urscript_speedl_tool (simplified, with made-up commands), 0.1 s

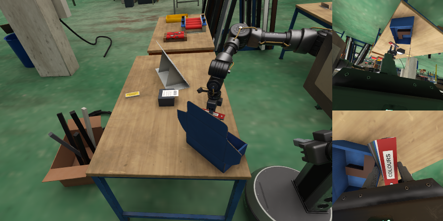R 200 732 798, 0 100 0, 41 0 91, 53. L 363 477 366, -10 65 75, -98 7 -18, 0. Base. Camera 1633, -6 65 76, 100 9 0

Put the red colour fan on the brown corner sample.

right: speedl(in_tool([-0.090, -0.153, 0.001, -0.01, 0.01, 0.65]), a=5)
right: rq_move(154)
left: speedl(in_tool([0.000, 0.000, 0.000, 0.00, 0.00, 0.00]), a=5)
left: rq_move(255)
set_base([0.000, 0.000, 0.00])
